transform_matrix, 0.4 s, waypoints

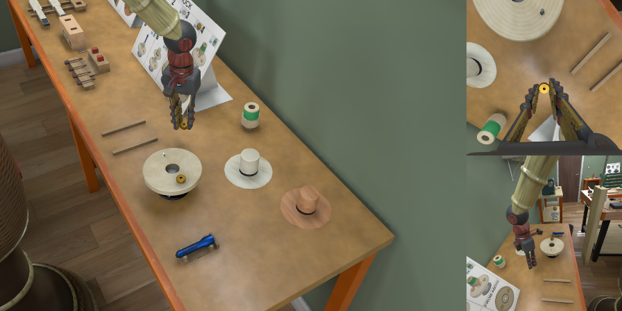R 655 -86 925, 1 0 -100, -65 76 -1, 22. Camera 208 -961 1790, 41 57 -71, 84 -54 5
matrix: -0.756 -0.655 0.012 0.655 -0.655 0.756 -0.001 -0.086 -0.008 -0.009 -1.000 0.925; gripper: 0.022

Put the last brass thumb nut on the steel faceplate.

matrix: 0.026 -1.000 0.004 0.608 -1.000 -0.026 0.000 -0.120 0.000 -0.004 -1.000 0.962; gripper: 0.013
